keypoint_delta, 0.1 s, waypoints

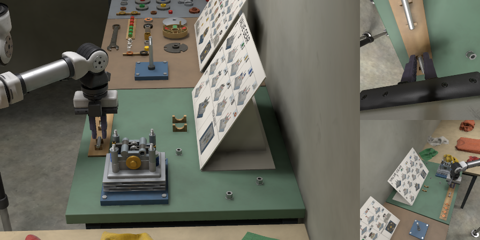R -228 855 1366, 0 100 0, 100 0 3, 15. Base. Camera 890, -1 51 86, 100 1 0

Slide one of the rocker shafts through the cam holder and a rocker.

R500504502515500501485500500 B500500500
